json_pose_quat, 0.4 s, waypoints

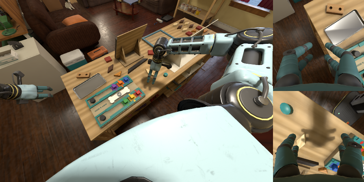R 420 -332 92, 0 0 -100, -64 77 0, 112, tips 19 -66 131, 19 66 131, -19 66 131, -19 -66 131. L 543 300 165, 40 -13 -90, -31 -95 0, 32, tips 19 24 131, 19 -23 131, -19 -24 131, -19 24 131. Base. Camera 111 -31 605, 43 -23 -88, -47 -88 0
{"right": {"position": [0.420, -0.332, 0.092], "rotation": [0.001, -0.342, 0.940, 0.002], "gripper": 0.112, "thumb": [0.019, -0.066, 0.131], "index": [0.019, 0.066, 0.131], "middle": [-0.019, 0.066, 0.131], "ring": [-0.019, -0.066, 0.131]}, "left": {"position": [0.543, 0.300, 0.165], "rotation": [0.034, 0.963, -0.155, 0.215], "gripper": 0.032, "thumb": [0.019, 0.024, 0.131], "index": [0.019, -0.023, 0.131], "middle": [-0.019, -0.024, 0.131], "ring": [-0.019, 0.024, 0.131]}, "base": [0.000, 0.000, 0.000]}

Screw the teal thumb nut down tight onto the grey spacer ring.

{"right": {"position": [0.420, -0.341, 0.089], "rotation": [0.001, -0.360, 0.933, 0.002], "gripper": 0.078, "thumb": [0.019, -0.045, 0.131], "index": [0.019, 0.045, 0.132], "middle": [-0.019, 0.046, 0.132], "ring": [-0.019, -0.046, 0.132]}, "left": {"position": [0.542, 0.300, 0.165], "rotation": [0.034, 0.963, -0.154, 0.216], "gripper": 0.031, "thumb": [0.019, 0.025, 0.131], "middle": [-0.019, -0.025, 0.131], "ring": [-0.019, 0.025, 0.131]}, "base": [0.000, 0.000, -0.001]}
